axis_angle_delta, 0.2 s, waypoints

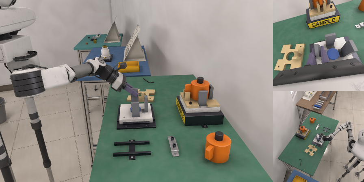R 738 64 103, 76 10 -64, 13 -99 0, 15. Base. Camera 865 -930 559, -11 91 -41, 99 10 -4

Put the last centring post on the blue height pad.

position: 0.2 0.0 -0.8; rotation: 0.69 0.31 -0.65 0.4; gripper: 0.0
base: 0.0 0.0 0.0
